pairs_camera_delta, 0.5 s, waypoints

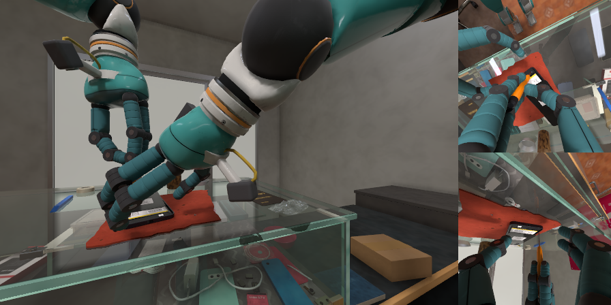R -102 66 213, -64 69 34, -47 0 -88, 75, tips 0 -46 145, 12 46 147, -12 46 146. L -163 14 230, 7 100 -3, -99 7 12, 0, tips 0 -8 136, 12 -23 156, -12 -14 155. Base. Head -22 0. Camera 113, 0 -100 0

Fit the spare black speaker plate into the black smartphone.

R: position x=+0 y=+0 z=+1 grip=-11 thumb thumb_x=+0 thumb_y=+6 thumb_z=-7 index index_x=+0 index_y=-6 index_z=-7 middle middle_x=+0 middle_y=-6 middle_z=-7 | L: position x=-5 y=-20 z=+0 rotation rx=-0.1 ry=+0.2 rz=+0.0 grip=+1 thumb thumb_x=+0 thumb_y=-1 thumb_z=+0 index index_x=-1 index_y=+4 index_z=-1 middle middle_x=+0 middle_y=+1 middle_z=+0 | base forward=+0 left=+0 turn_left=+0.0
